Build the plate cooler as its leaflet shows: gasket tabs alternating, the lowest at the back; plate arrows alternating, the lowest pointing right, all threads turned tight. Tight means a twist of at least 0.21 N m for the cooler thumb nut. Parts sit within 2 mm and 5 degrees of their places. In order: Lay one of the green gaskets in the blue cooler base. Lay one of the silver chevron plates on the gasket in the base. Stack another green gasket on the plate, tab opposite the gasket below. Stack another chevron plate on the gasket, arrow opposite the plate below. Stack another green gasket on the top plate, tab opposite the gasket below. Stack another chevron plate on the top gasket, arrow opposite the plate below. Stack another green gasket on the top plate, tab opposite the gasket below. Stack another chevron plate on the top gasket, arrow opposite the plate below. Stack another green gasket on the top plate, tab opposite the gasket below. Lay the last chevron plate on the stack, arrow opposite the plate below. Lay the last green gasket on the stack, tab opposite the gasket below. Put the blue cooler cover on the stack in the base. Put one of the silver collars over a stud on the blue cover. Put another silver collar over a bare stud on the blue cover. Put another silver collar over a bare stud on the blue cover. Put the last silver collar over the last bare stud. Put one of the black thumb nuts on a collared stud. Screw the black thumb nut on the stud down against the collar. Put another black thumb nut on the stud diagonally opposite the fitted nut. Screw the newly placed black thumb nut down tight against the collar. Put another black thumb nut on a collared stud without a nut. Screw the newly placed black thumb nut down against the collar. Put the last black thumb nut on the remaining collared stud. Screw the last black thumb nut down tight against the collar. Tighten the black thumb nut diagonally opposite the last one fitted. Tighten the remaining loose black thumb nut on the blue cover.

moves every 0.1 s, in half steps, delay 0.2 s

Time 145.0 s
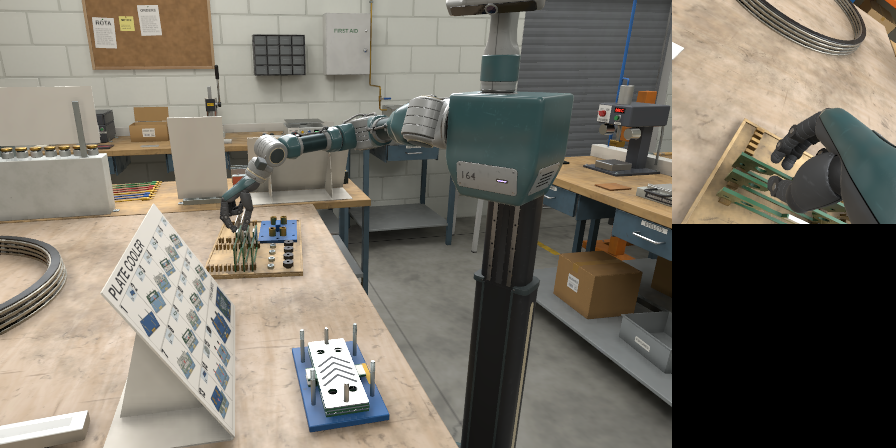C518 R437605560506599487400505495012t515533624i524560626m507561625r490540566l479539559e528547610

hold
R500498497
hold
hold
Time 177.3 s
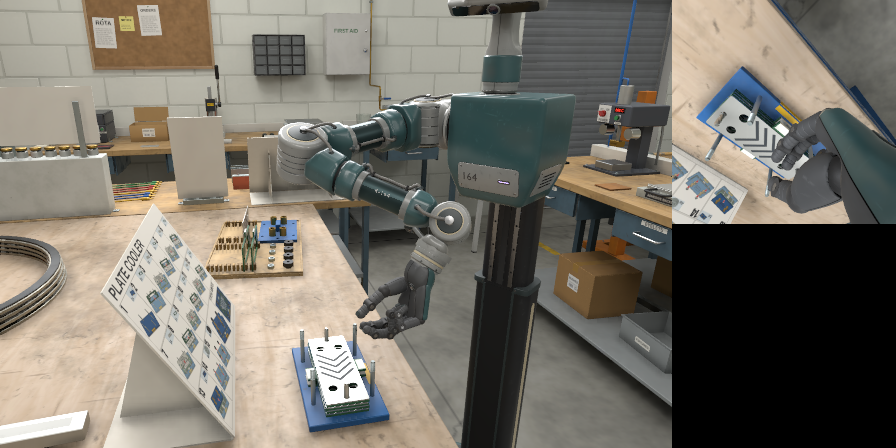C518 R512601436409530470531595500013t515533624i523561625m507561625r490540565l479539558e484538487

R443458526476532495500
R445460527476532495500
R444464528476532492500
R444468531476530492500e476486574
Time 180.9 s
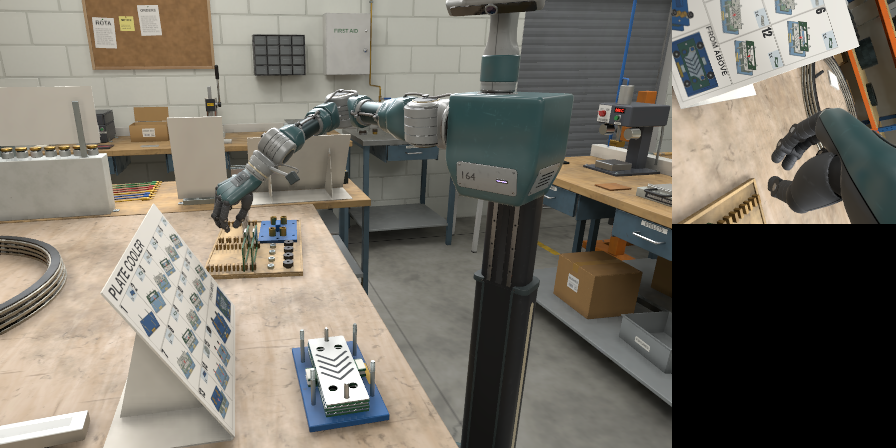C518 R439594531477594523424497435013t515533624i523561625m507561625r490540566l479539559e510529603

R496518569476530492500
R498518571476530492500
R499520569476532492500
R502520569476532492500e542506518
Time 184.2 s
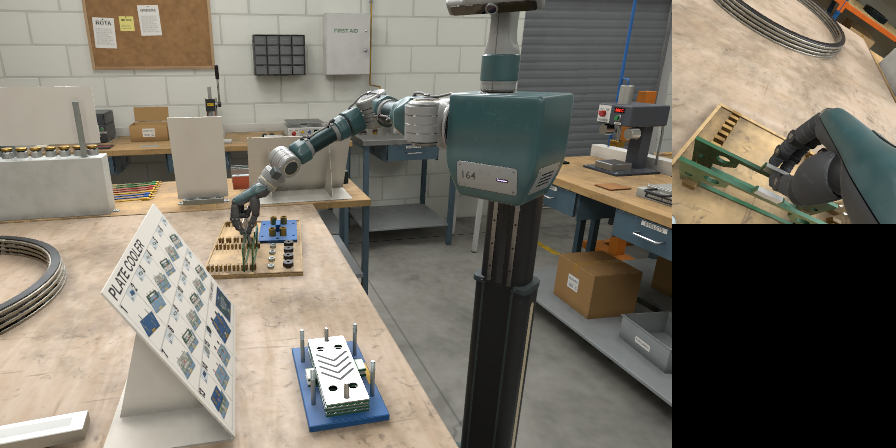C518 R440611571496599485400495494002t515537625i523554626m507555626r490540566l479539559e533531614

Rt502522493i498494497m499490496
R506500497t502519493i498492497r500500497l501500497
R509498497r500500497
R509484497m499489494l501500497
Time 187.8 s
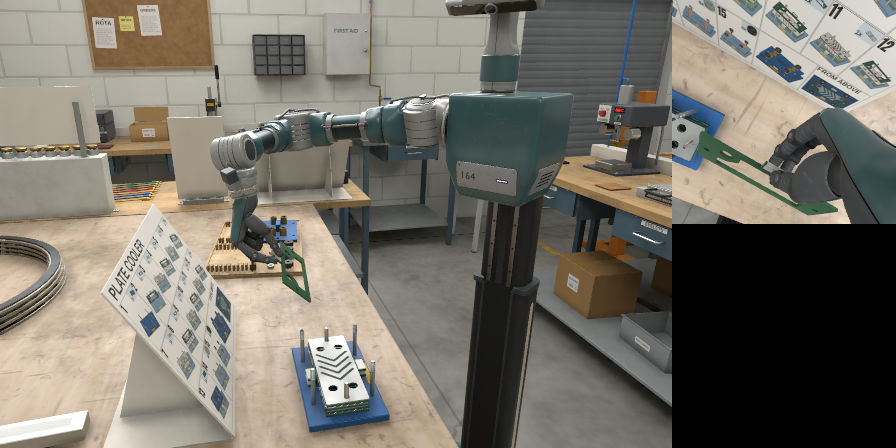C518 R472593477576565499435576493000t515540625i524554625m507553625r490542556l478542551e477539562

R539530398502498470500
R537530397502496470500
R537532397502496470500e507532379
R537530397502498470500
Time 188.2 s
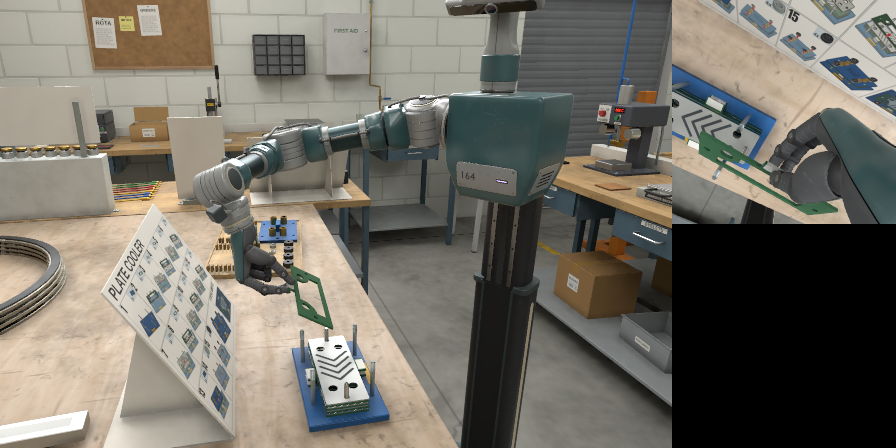C518 R480600453589545502455589494000t515540625i524554625m507553625r490542556l478542551e473549533

R537530402505498470500
R534530413504498472500
R525530441502500482500
R514528474500500492500
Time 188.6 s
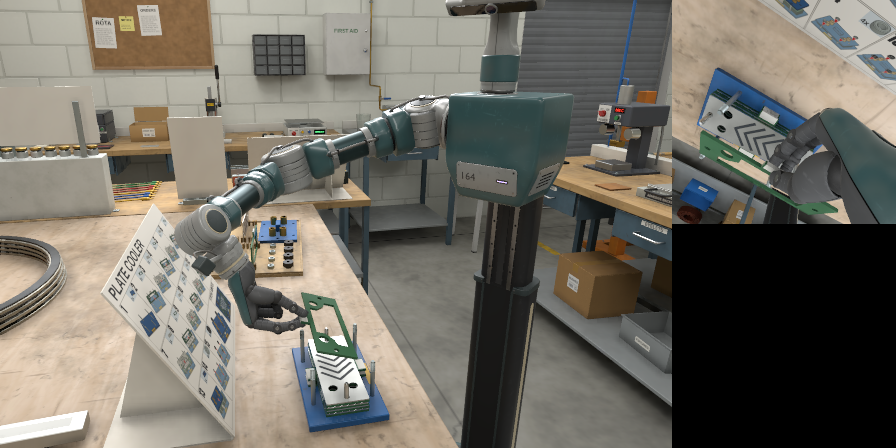C518 R487605435596527505473596496000t515540625i524554625m507553625r490542556l478542551e477554514

R506526495
R503524500
R503514500
R503504500
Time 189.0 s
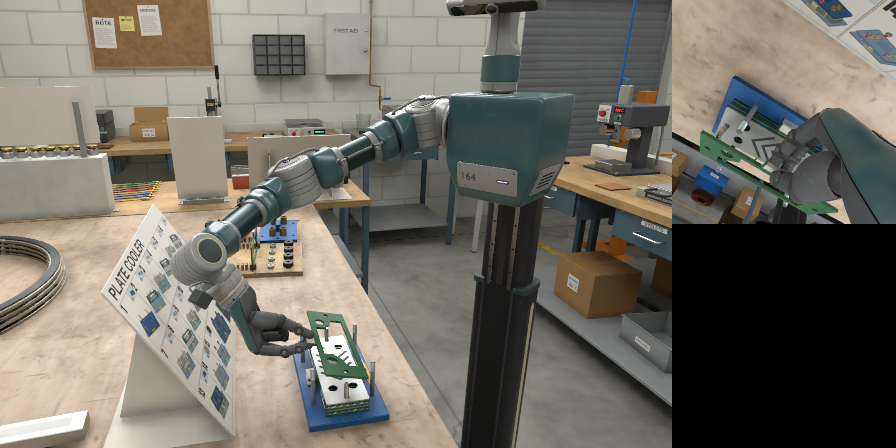C518 R489611429598521506480598496000t515540625i524554625m507553625r490542556l478542551e482558502

hold
hold
R503508503497500497500
R504516504493502493500
R504516504
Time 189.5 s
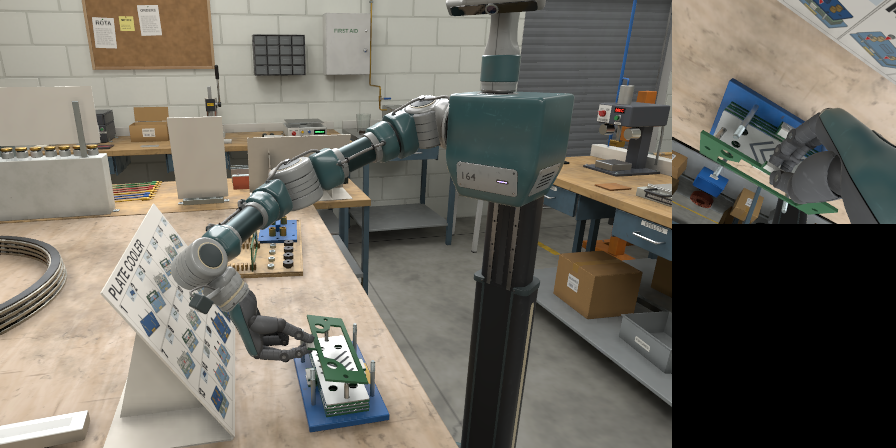C518 R489612429598521505479598496000t515540625i524554625m507553625r490542556l478542551e482559501

R503512503
R504508502t501518493i498493497m498489494r500501500
R506506500
R504504502
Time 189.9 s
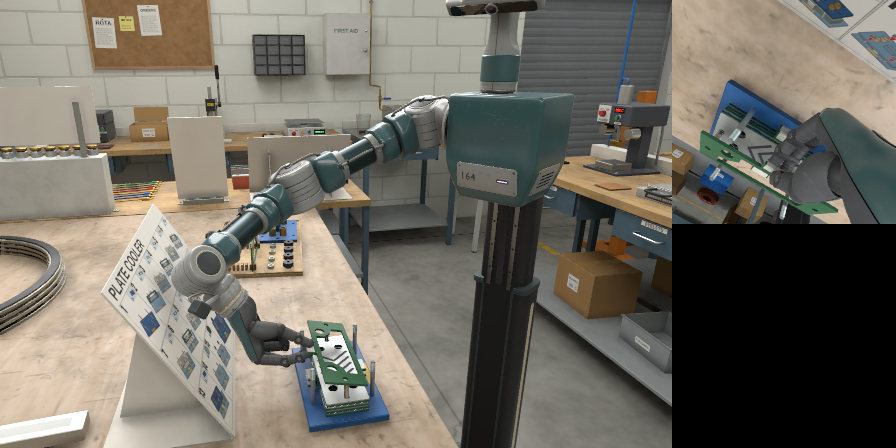C518 R489615429598518504483598493000t515540625i524554625m507553625r490542556l478542551e483562502

R503506500500500503500
R503510500
R504512502498498504500
R504510502
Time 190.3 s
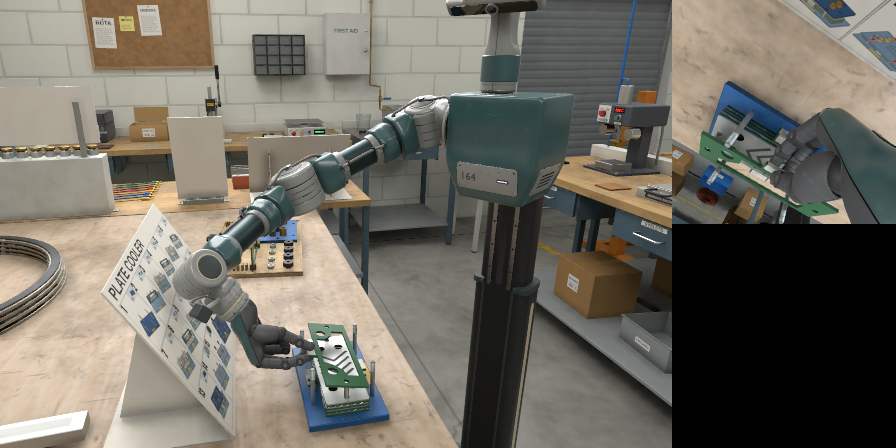C518 R489617429598518504482598493000t514540625i523554625m504553625r490543556l478542551e483562501

R504504502500500503500
hold
hold
R501498501t500517494m501488494
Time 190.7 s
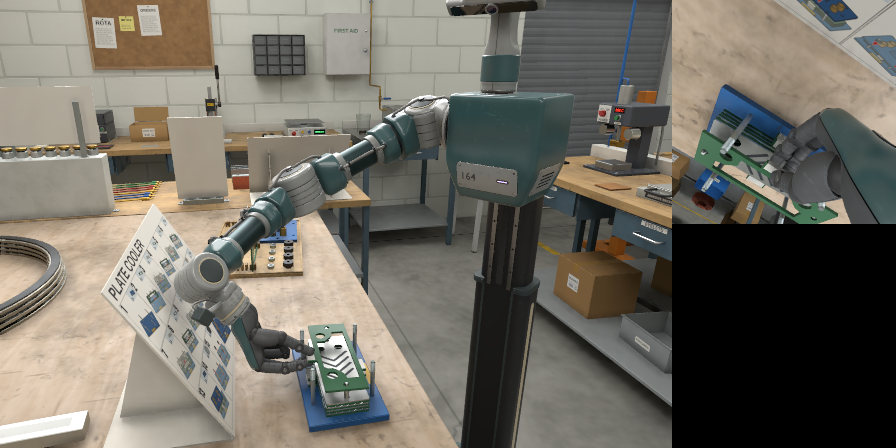C518 R489619429598520504480598493000t515540625i523555625m504553625r490543556l478542551e484563501

R501498501498500504500
R503498500498500507500
R503500500497500508500
R503502500497500508500
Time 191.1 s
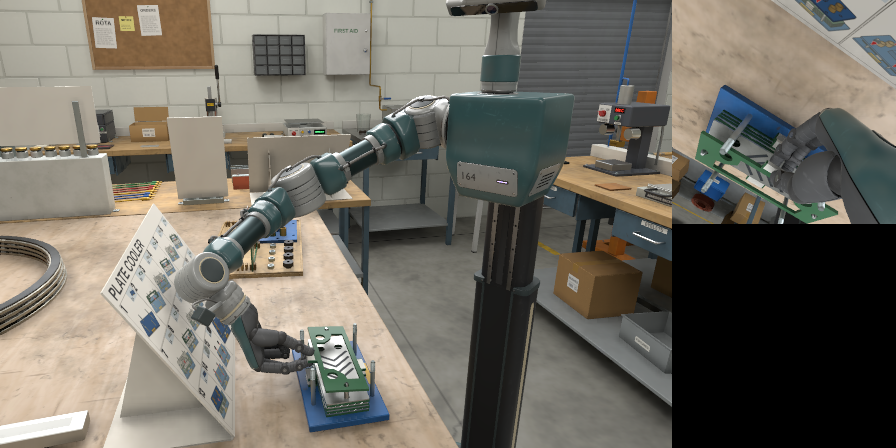C518 R489619429598521504479598492000t515540625i523555625m506553625r490543556l478542551e483563502

R503502500496500507500
R503500500497500506500
hold
hold
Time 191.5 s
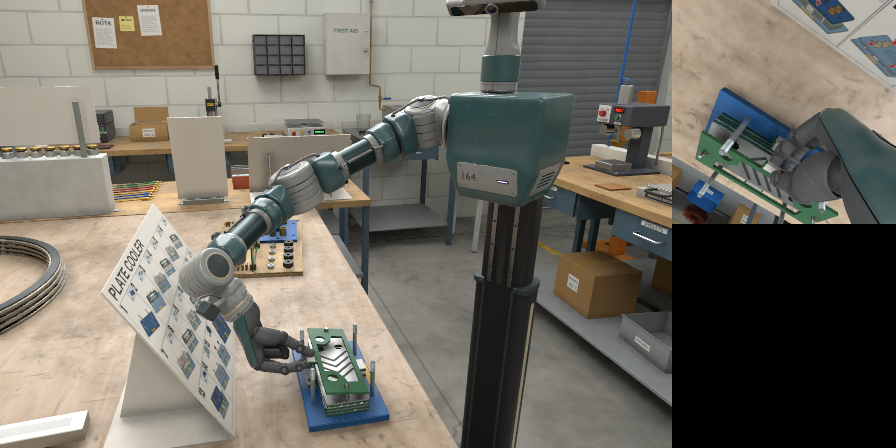C518 R489619429596526504474596490000t515540625i523555625m507553625r490543556l478542551e482562504

R501498501t500513495i499494498m499492495
R500496500t500505499i500498500m500497499
R492494500500500506500t500499500i500501500m500501500
R482492495498500513500t500499500i500501500m500501500
R472486493494500522500t500499499i500502499m500502499e487476501
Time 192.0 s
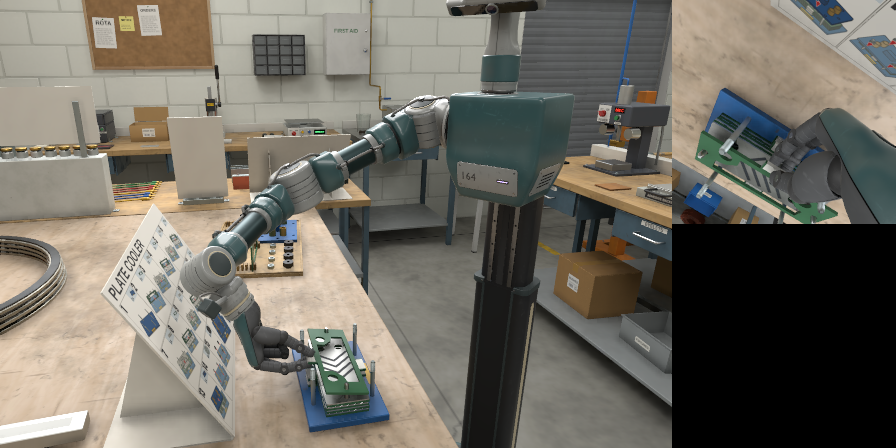C518 R489619429596528504473596489001t515539625i523555626m507554626r490543556l478542551e482562505

R469476493493500528500t500498500i500503500m500502500e484466512
R476448501493500528500t500493500i500506500m500507500r500498503l501498502e478460526
R483426514495500524500t500495500i500504500r500499503l500499503e475458537
R483436546498500521500m500504500r500498506l501498505e472462564
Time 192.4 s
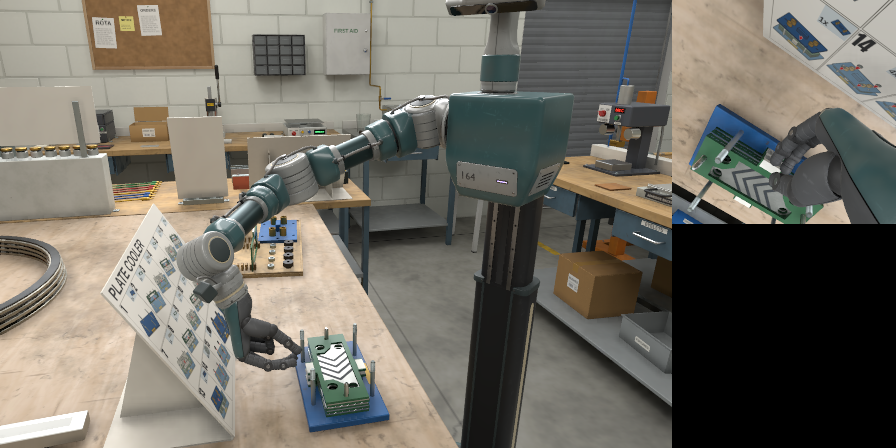C518 R482616428590543503458590486005t515537625i523558625m507556626r490543556l478542551e480558506

R480460579499500520500r500500504e475470587
R475478602501500518500r500500502l500500502e481476606
R475484608501502518500r500500502l500500502
R475488611502502517500r500500502l501499502
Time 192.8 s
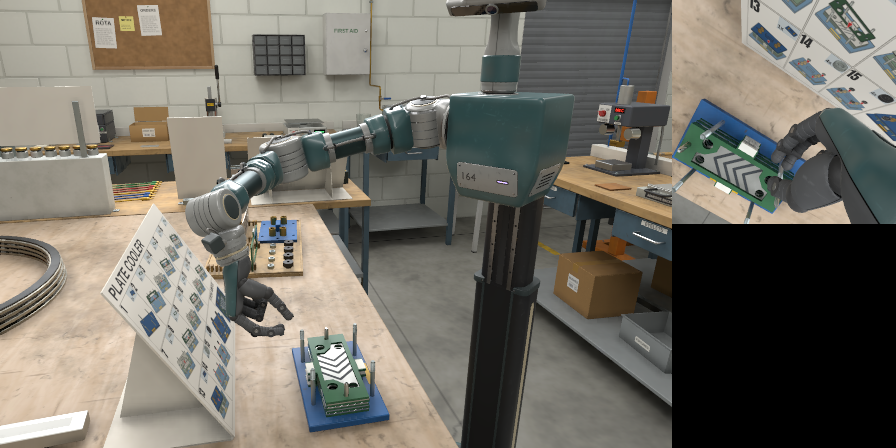C518 R477606439583556502445582485013t515533625i523561625m507561626r490541562l479539556e474550520

R477486610502500517500l501499503
R475486611502500517500r500500502
R475488611501500518500
R474488610499500517500r500499501
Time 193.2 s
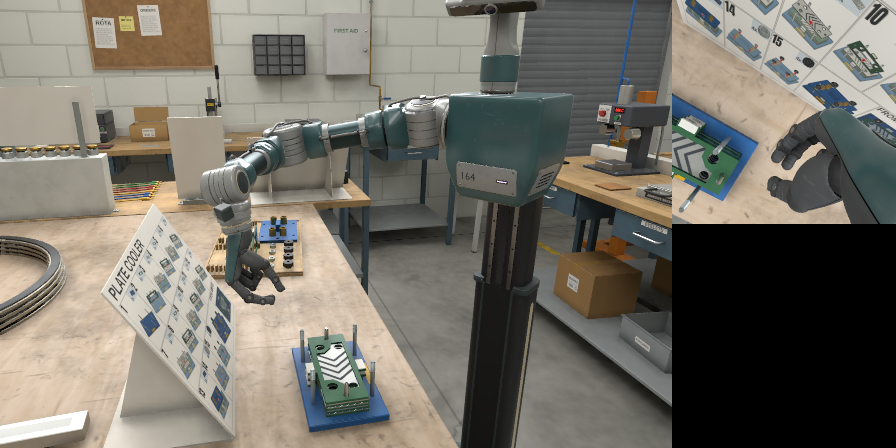C518 R471603463575566502434574486013t515533625i523561625m507561626r490541564l479539559e473545543

R474488610501500516500r500499501
R475488611502502517500
R475488611502502517500
R475488611501500516500
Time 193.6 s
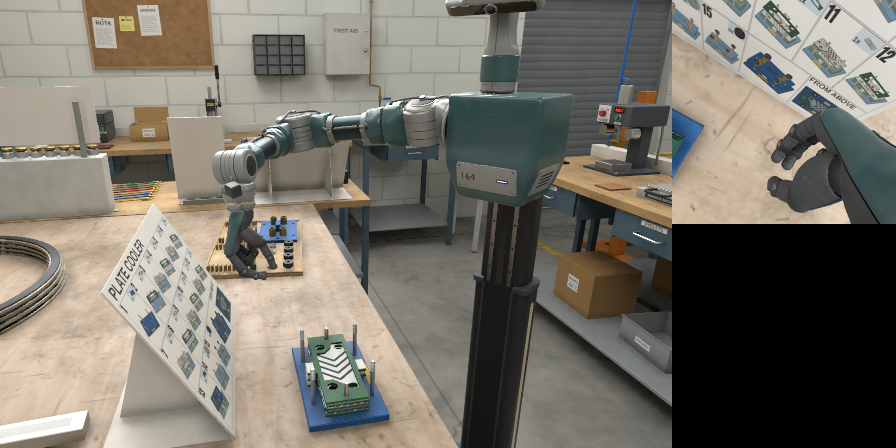C518 R465602486566575501426566486013t515533625i523561625m507561626r490540566l479539560e478540564

R475490611501500516500
R474492610501502516500
R474490610502502517500
R475492611502502517500
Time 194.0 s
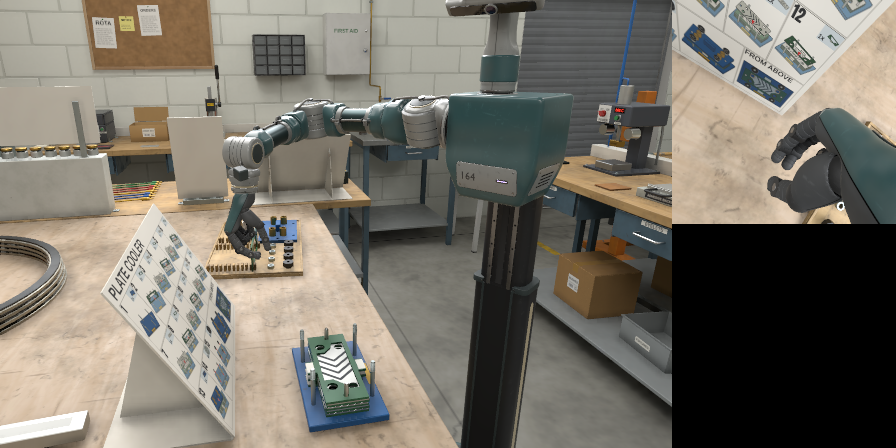C518 R459600509557582501419557487013t515533625i523561625m507561626r490540566l479539560e488534583

R475492611501500516500e563474561
R474492612501500516500e563478553
R472492611501502516500e561478544
R475496611502502517500
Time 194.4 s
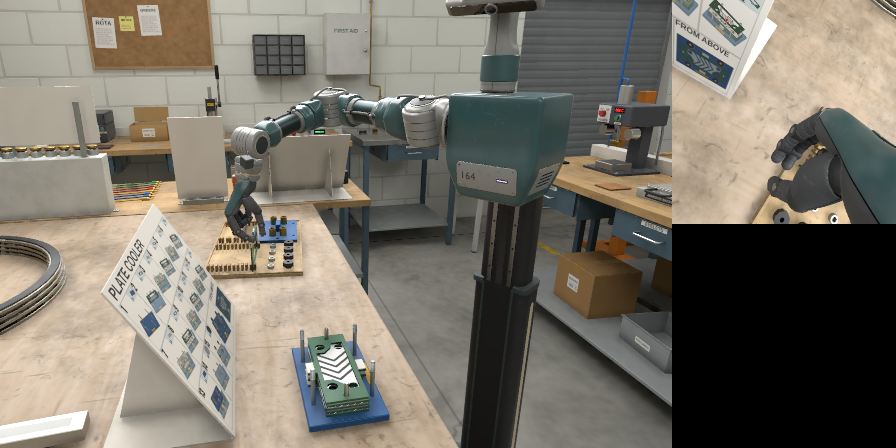C518 R453598532548588501413548488013t515533625i523561625m507561626r490540566l479539560e501527597

R475498611502502517500
R475496611501502518500
R475498611499502517500
R475500611502502517500
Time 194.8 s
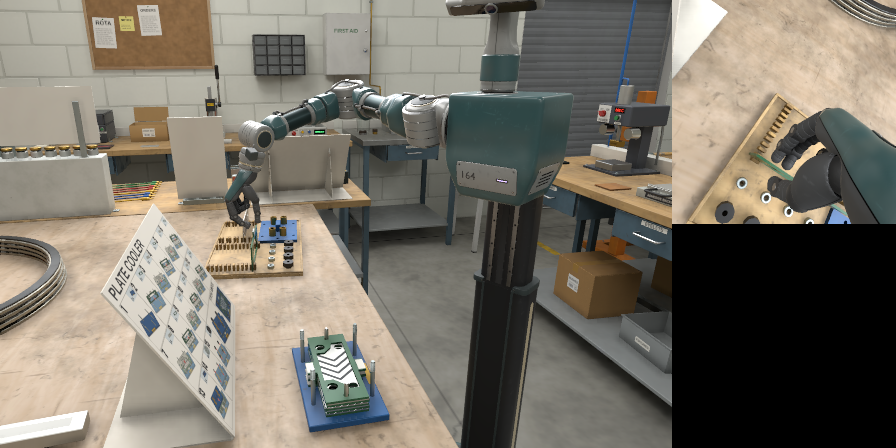C518 R447598555537593501408537490013t515533625i523561625m507561626r490540566l479539560e514523605

R474500610502502517500e538500517
R474502610502502517500e533510515
R474504610501502518500
R475508611501500518500
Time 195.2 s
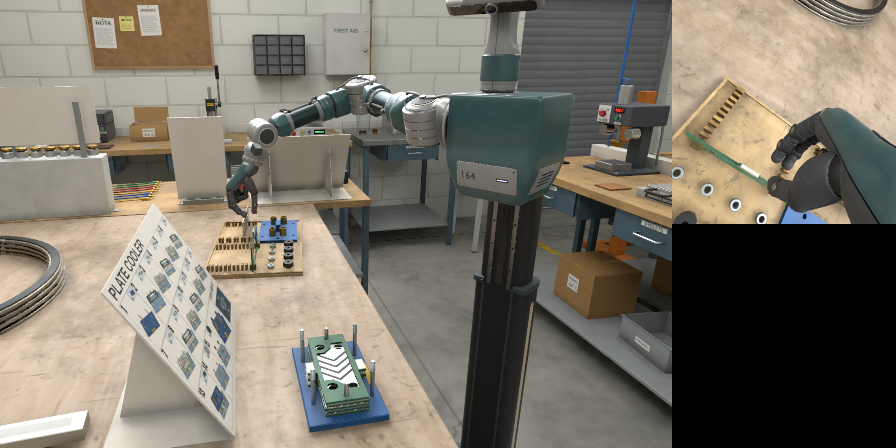C518 R441598578527596501404527491013t515533625i523561625m507561626r490540566l479539560e524520610

R475510611502500520500
R474512610502502520500
R474514607502504520500
R475516608502502520500
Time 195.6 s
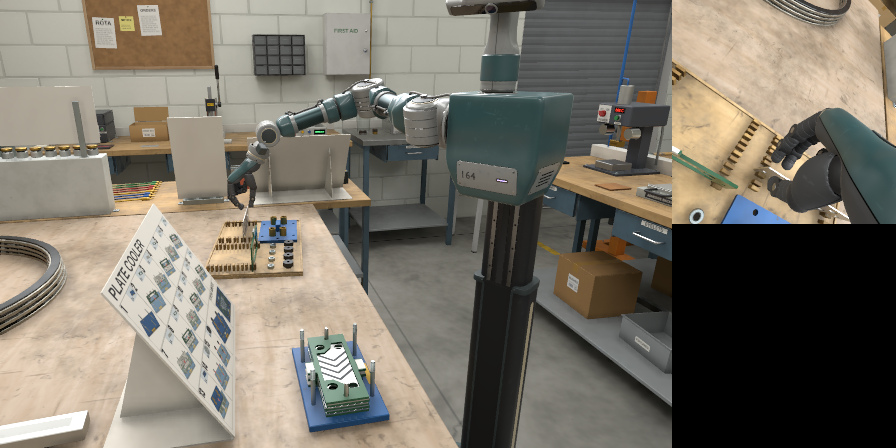C518 R435601602514599501401514491013t515533625i523561625m507561626r490540566l479539560e530522612

R478518600502502520500
R487512562
R495504521
R500498497501500501500
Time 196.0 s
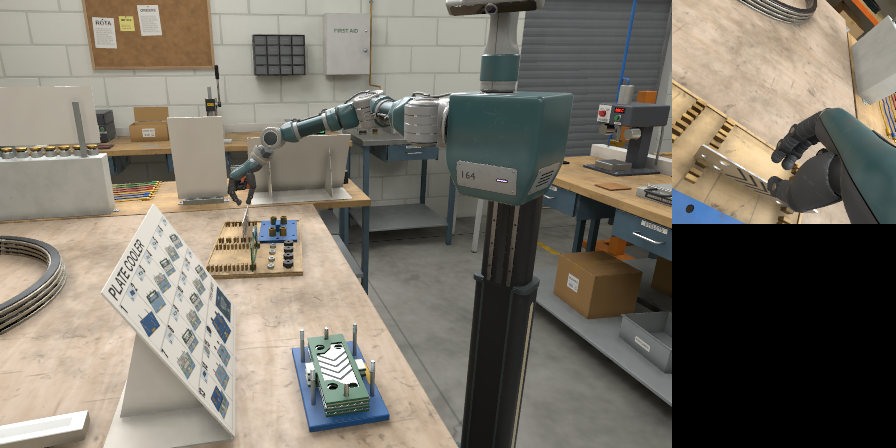C518 R430605623501600502400501493013t515533625i523561625m507561626r490540566l479539560e531530613

hold
hold
hold
hold
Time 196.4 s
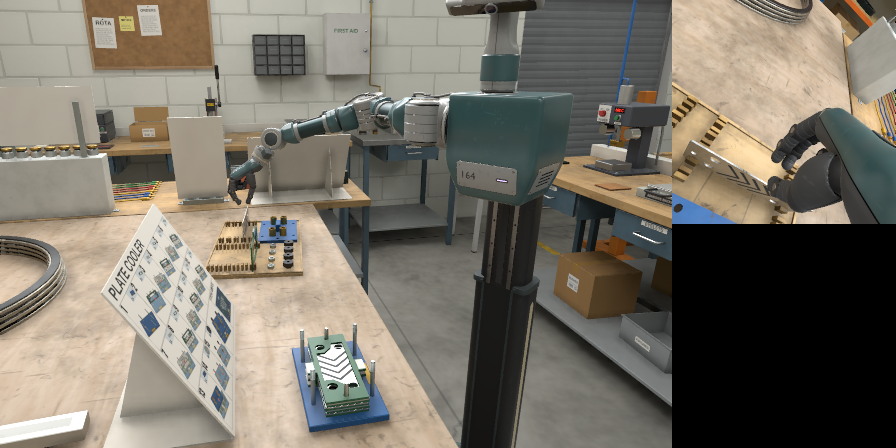C518 R429605624500600502400500493013t515533625i523561625m507561626r490540566l479539560e531532613

R500498494
R499498493
hold
hold
R502498496
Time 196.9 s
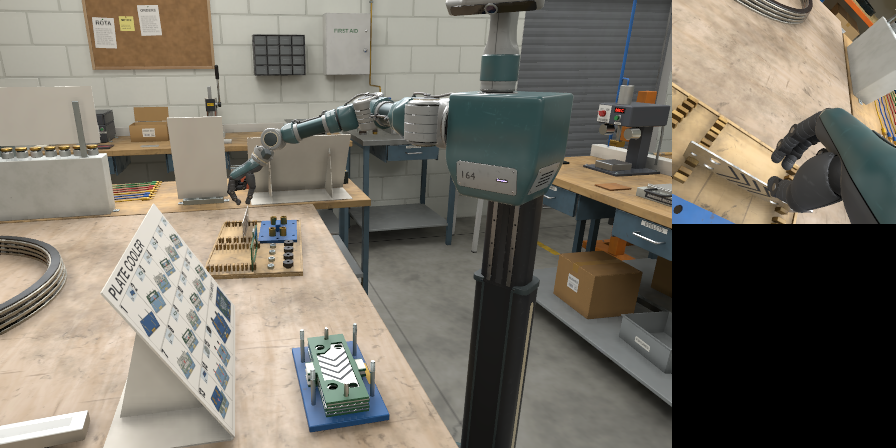C518 R429605624500600502400500493013t515533625i523561625m507561626r490540566l479539560e531532613

hold
R506502497500500506500
R516512499500500514500
R520522501498500516500
R513530499498500510500
R503532497
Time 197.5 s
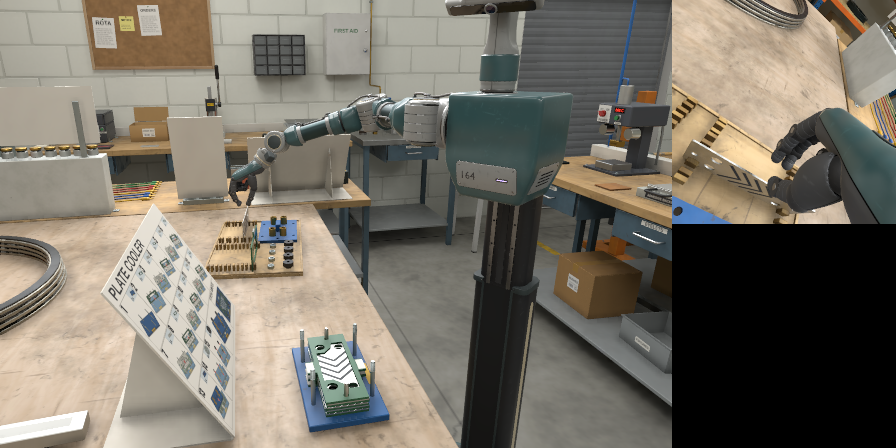C518 R430607624494600502400494492013t515533625i523561625m507561626r490540566l479539560e533533614

R499534496
R499530496
R502522496
R503514497
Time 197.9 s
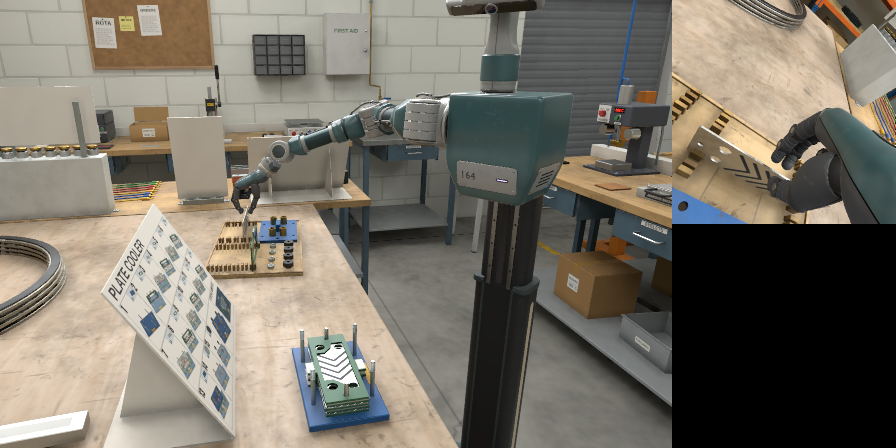C518 R431614624491600501401492492013t515533625i523561625m507561626r490540566l479539560e535538614

hold
hold
hold
Rt500506500i501496500m500494500
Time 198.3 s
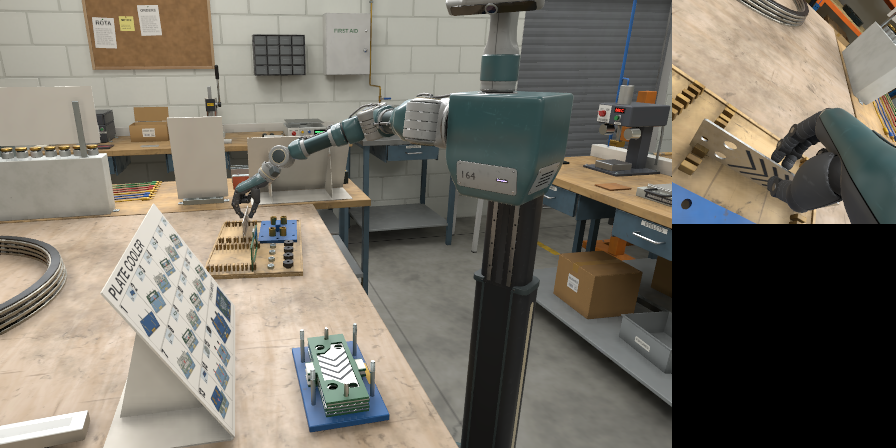C518 R431616624491600501401492492013t515533625i523561625m507561626r490540566l479539560e534540614

hold
Rt500506500i500495500m500494500
Rt500506500i500495500m500494500
R500498497501500499500i500495500m499499499
R499498496500500494500i500495500
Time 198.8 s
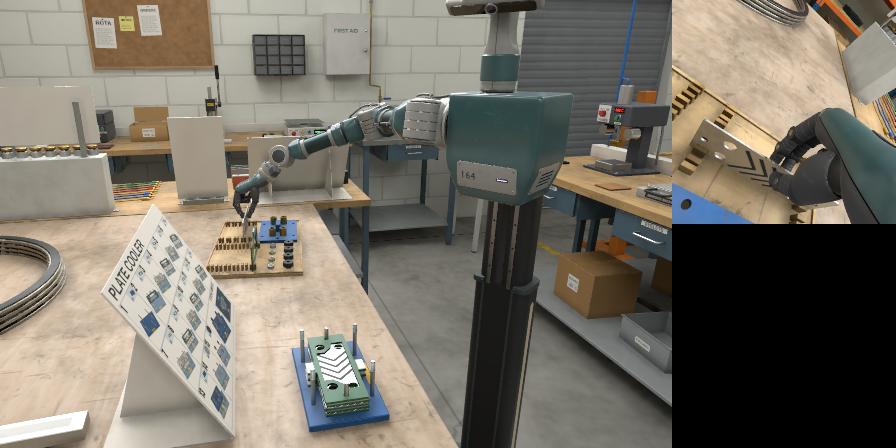C518 R431616624491600501401492492002t515539625i524556625m507556626r490540566l479539560e534540614

R499492496500500492500t501507498i499498499m499495498l500500499
R499478496t501513495i498495498m500491497r500500497l500500498
R500456497t502519492i497493496m500490496l501500497
R503434497r500500497
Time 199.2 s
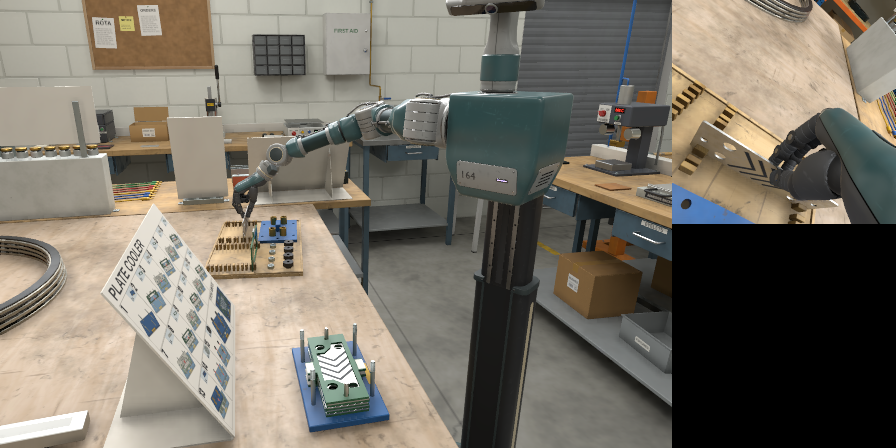C518 R430615624495600501400495492000t515541625i524554626m506554626r490540566l479539559e532538613

R504418496t502519492i498492496m499490495r500500497l501501497
R503406494t501518493r500500497
R502418496r500500497l500500498
R502454496i499491497r500500497l500500498
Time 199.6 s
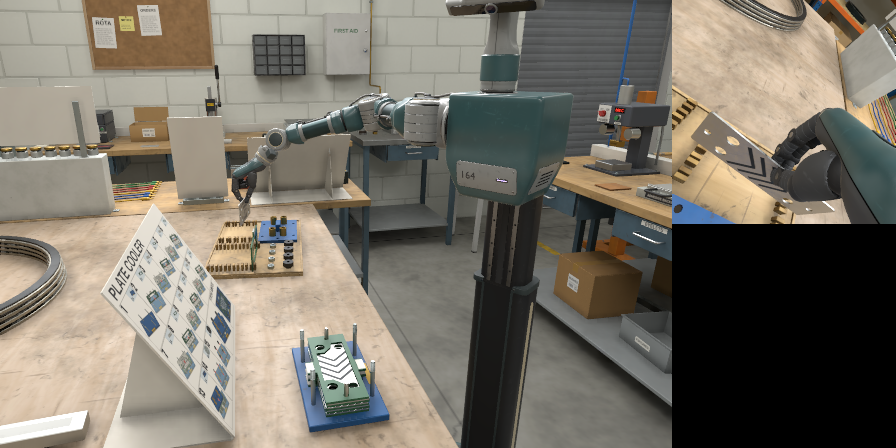C518 R431601624495600501400495492000t515542624i523554625m507553626r490540562l479539556e535533614

hold
Rm498491496r500501497l500501498
hold
hold
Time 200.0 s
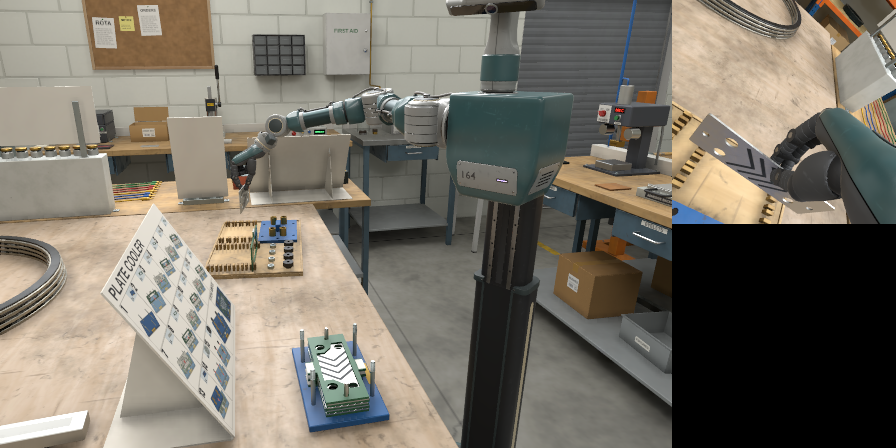C518 R430593624495600501400495493000t515542625i524554625m508553626r490540559l479540553e536529615

R503484492i498492497r500501499l500501499
R506470480502500496500
R514474451503498489500
R522488419502496482500r499501499l500501499
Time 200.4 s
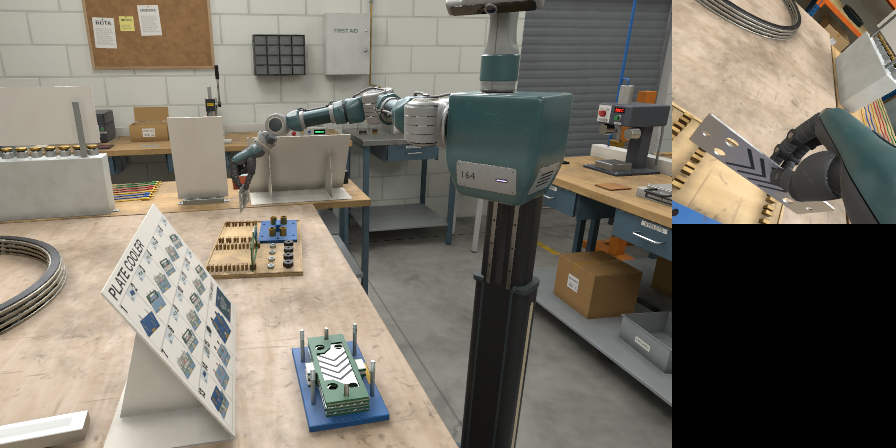C518 R431592623496600501400496493000t515542625i524554625m507553626r490541557l478541552e537528615

R529496399504496477500
R530500392504496477500
R531502389504498477500e473476489
R532502391504498477500
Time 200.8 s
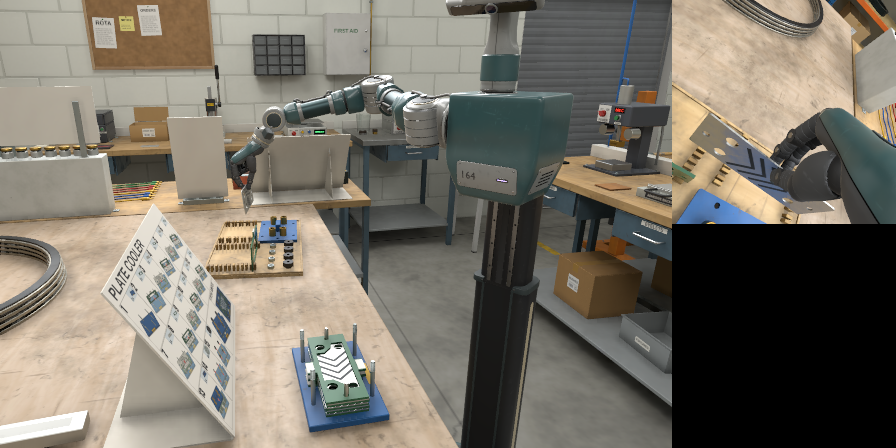C518 R437589605510599505401511490000t515542625i524554625m507553626r490542556l478542551e535518613

R532500391504496477500
R535502391504496477500
R535502391504496477500
R533502392504498477500
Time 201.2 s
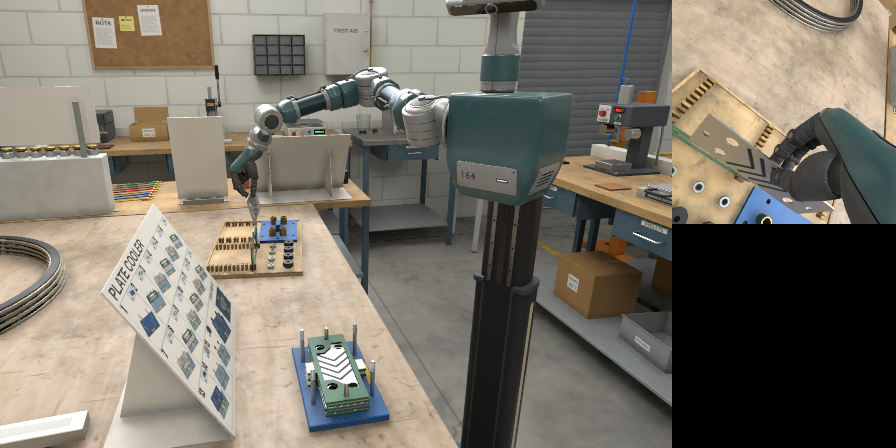C518 R443589586523597507404524489000t515542625i524554625m507553626r490542556l478542551e531514612

R533502392502498479500
R533502392502498479500e445524480
R535502394502496479500
R533502392502496479500
